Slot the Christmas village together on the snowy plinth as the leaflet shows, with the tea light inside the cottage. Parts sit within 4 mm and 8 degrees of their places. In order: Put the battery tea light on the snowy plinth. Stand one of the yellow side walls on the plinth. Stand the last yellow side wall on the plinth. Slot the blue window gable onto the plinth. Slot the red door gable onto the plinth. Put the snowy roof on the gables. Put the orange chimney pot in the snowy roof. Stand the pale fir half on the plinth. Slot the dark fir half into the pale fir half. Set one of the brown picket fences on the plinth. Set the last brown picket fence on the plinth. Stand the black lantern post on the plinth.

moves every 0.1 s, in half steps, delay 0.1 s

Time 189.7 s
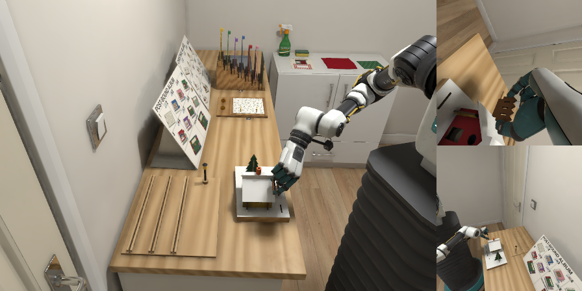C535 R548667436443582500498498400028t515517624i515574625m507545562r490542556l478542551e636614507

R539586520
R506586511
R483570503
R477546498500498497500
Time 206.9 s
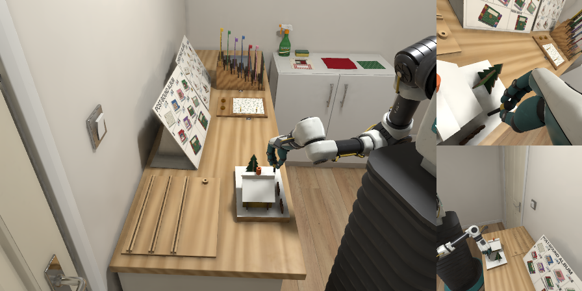C535 R552675474497600502452497587007t515535624i524558625m506556625r490542556l478542551e642644470

R500502497
R498502496
R498504496
R500498497
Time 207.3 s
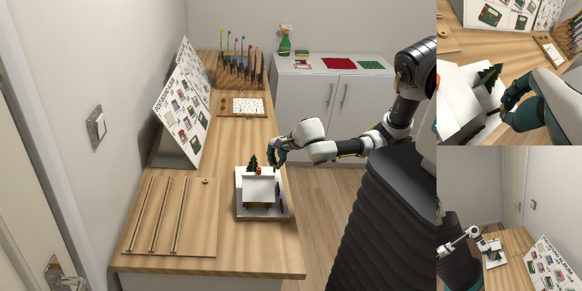C535 R552675474497600502452497587007t515535624i524558625m507557625r490543556l478542551e642644470

hold
hold
R497498497
hold
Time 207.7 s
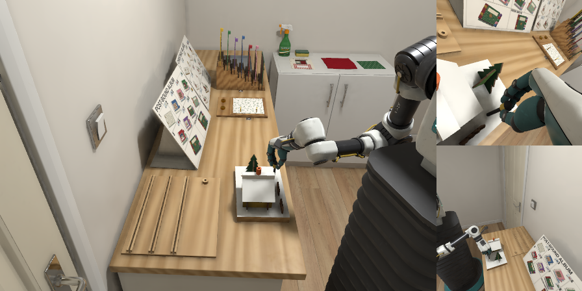C535 R552675474497600502452497587007t515535624i524558625m507557625r490543556l478542551e642644470

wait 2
R497500497
R499504499501500499500
R499506499
R500498497500500500500
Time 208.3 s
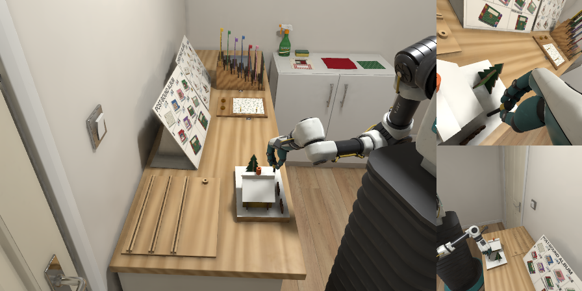C535 R552675474497600502452497587007t514535624i524558625m507557625r490543556l478542551e642644470

hold
R499498499t503513496m499495498
hold
hold
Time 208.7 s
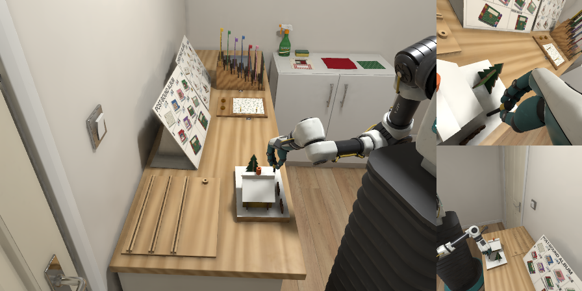C535 R552675474497600502452497587007t514535624i524558625m506557625r490543556l478542551e642644470

hold
R500488497501500499500
R500476497
R499464499504500498500
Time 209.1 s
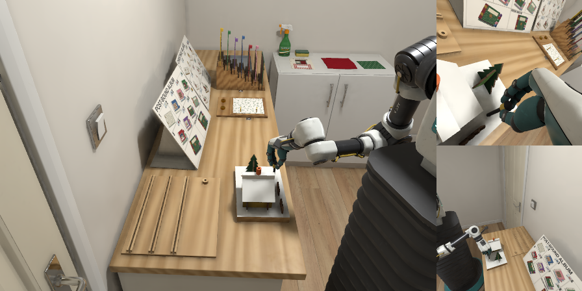C535 R552675474497600502452497587007t515535624i523558625m506556625r490543556l478542551e642644470

R499464499506500500500
R500474497
hold
hold
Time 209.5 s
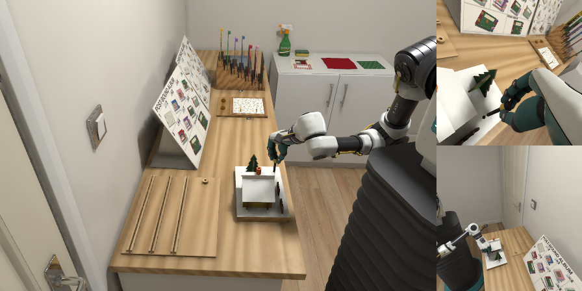C535 R552669474497600505451495587007t515535624i523558625m506556625r490543556l478542551e640644470

hold
R497500497
R498504496
R500510497
R501512496
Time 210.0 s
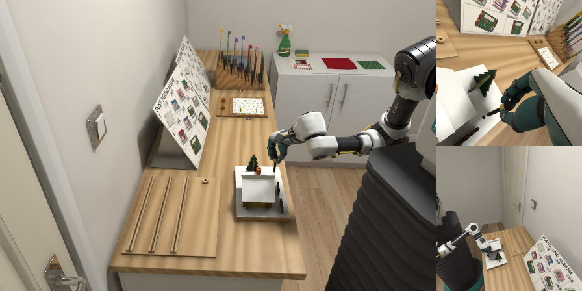C535 R552669474497600505452495587007t515535624i523558625m506556625r490543556l478542551e640645470

R500512497
R498510496
R499510499
R500510497
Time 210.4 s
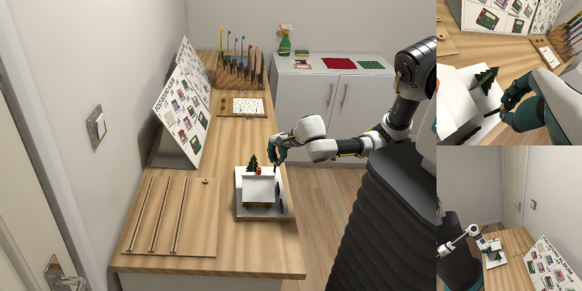C535 R552672474497600505452494587007t515535624i523558625m506556625r490543556l478542551e641645469

R500508497
R500506497
R500506497
hold
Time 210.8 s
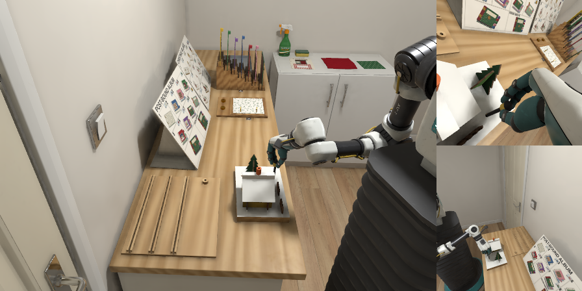C535 R552674474497600505452494587007t515535624i523558625m506556625r490543556l478542551e642645468

R498504496
R497502497
hold
R499500499
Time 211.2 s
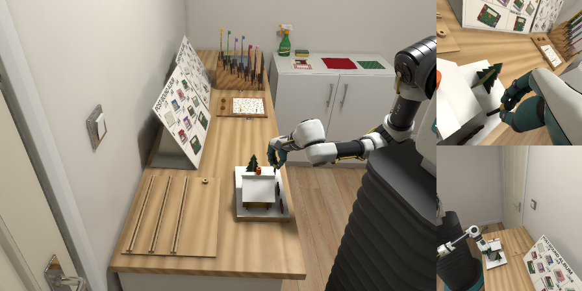C535 R552675474497600505452495587007t515535624i523558625m506556625r490543556l478542551e642645467

R499502499
R500504497
R500504497
R500506497
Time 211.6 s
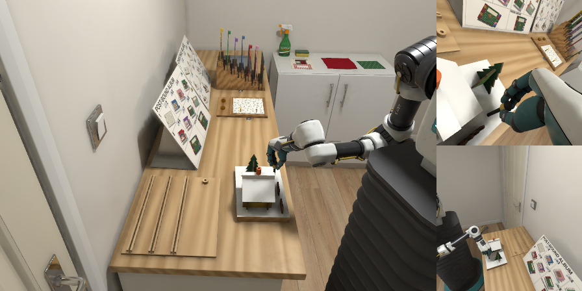C535 R552676474497600505452495587007t515535624i523558625m506556625r490543556l478542551e642645468

R499506499
R500506497
R498504496
R498502496
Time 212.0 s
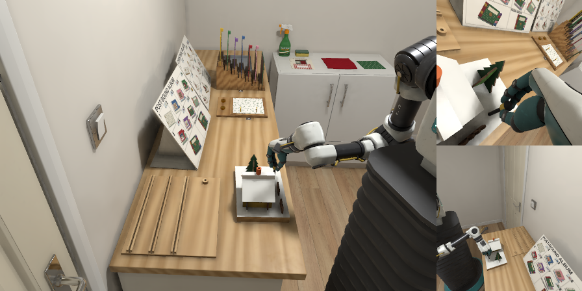C535 R552678474497600505452495587007t515535624i523558625m506556625r490543556l478542551e643645467

hold
R500498497
Rt501513496
hold
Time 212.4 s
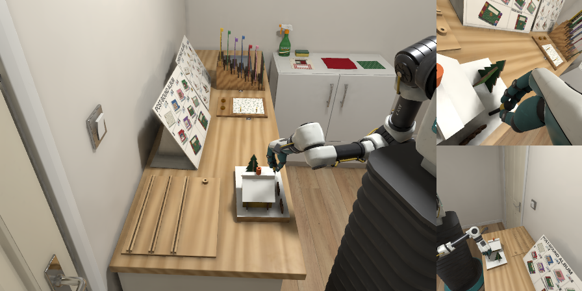C535 R552678474497600505452494587007t515535624i523558625m506556625r490543556l478542551e643645467

hold
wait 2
Rt501507498i499495499m500497499
Rt500501500i500499500m500499500
Rt500498500i500502500m500502500
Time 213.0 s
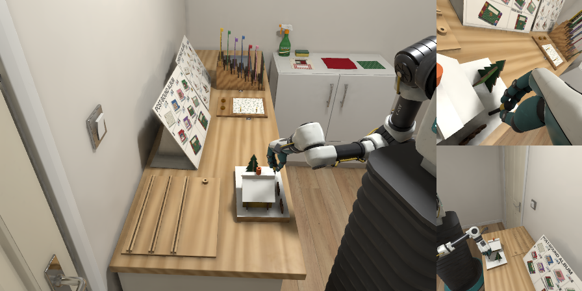C535 R552678474497600505452494587008t515535624i523558626m506556625r490543556l478542551e643645467

Rt500496500i500504500m500504500
Rt500491500i500510500m500512500r500499502l500499501
Rt500489500i500512500m500514500r500497503l501498503
Rt500493500i500508500m500510500r500498506l501498506
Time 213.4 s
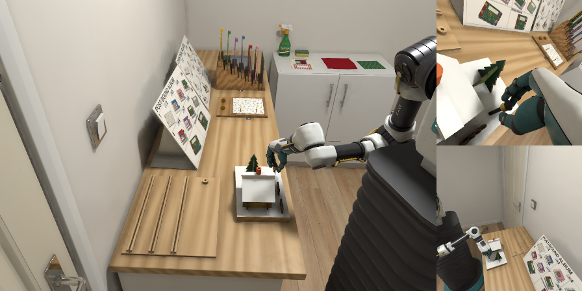C535 R552678474497600505452495587021t514528624i524565626m506564625r490542557l478541552e643645467

Rr500499505l500500504
Rm501500500l500500503
Rt501500500r500500502l500500502
R499486499r500500502
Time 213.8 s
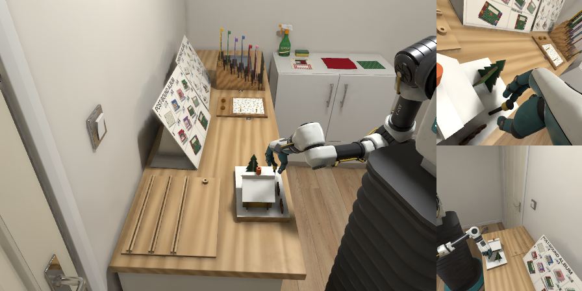C535 R552678474497600505452495587033t514523624i524571626m506571625r490541563l478540557e643645467

R499462499r500500502l500500502
R506436497r500500502
R523418496r500500502
R535418495l501499501
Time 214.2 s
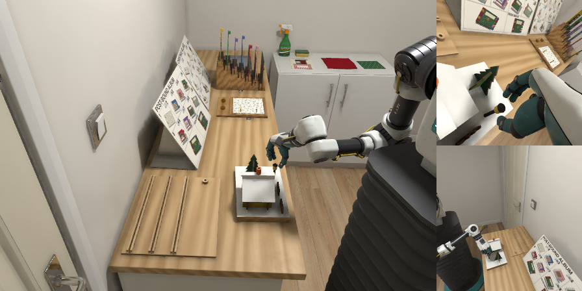C535 R553670474497600505452494587032t515523624i524571626m507570625r490541565l478540559e642645469

R538428495
R527452495
R514474497
hold
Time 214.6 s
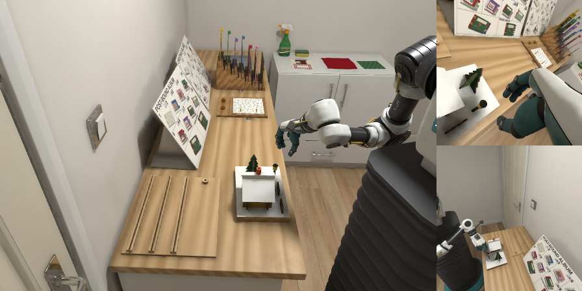C535 R559658474497600505452494587032t515523624i524571626m507570625r490541566l479539560e642642475

hold
hold
hold
hold
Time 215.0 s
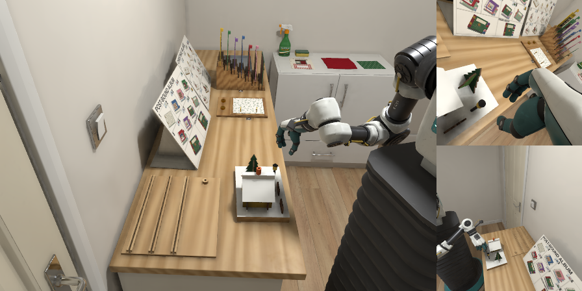C535 R559658474497600505452495587032t515523624i524571626m507570625r490541566l479539560e642641476

hold
hold
hold
hold
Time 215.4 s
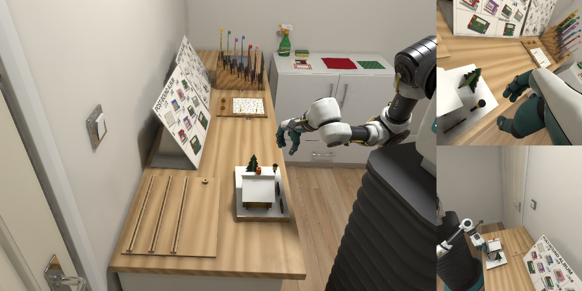C535 R559658474497600505452495587032t515523624i524571626m507570625r490541566l479539560e642641476

hold
hold
hold
hold
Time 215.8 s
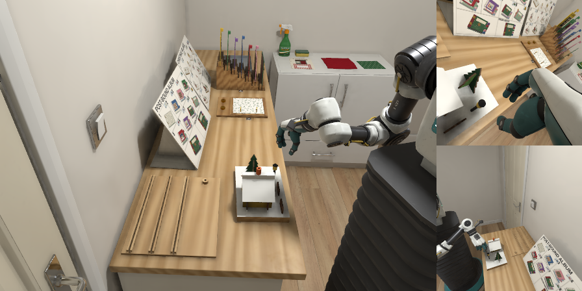C535 R559658474497600505452495587032t515523624i524571626m507570625r490541566l479539560e642641476

done
